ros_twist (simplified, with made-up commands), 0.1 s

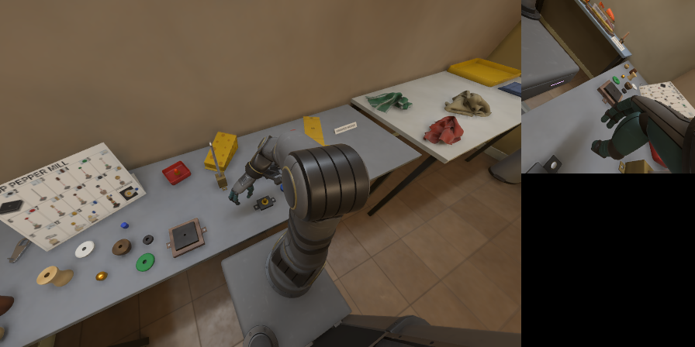R 319 43 90, 0 4 -100, -5 100 4, 31, tips 12 18 104, 20 61 106, 5 61 106. Base. Head -26 52. Camera 7 126 638, 56 -27 -79, -44 -90 0

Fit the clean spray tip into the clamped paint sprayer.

twist: {linear: {x: -0.014, y: -0.176, z: -0.037}, angular: {x: 0.04, y: 0.01, z: 0.68}}
gripper: {position: 0.030}
thumb: {thumb_x: 0.000, thumb_y: 0.000, thumb_z: 0.000}
index: {index_x: 0.000, index_y: 0.000, index_z: 0.000}
middle: {middle_x: 0.000, middle_y: 0.000, middle_z: 0.000}
cmd_vel: {linear: {x: 0.000, y: 0.000}, angular: {z: 0.00}}
head: {pan: 0.00, tilt: 0.00}
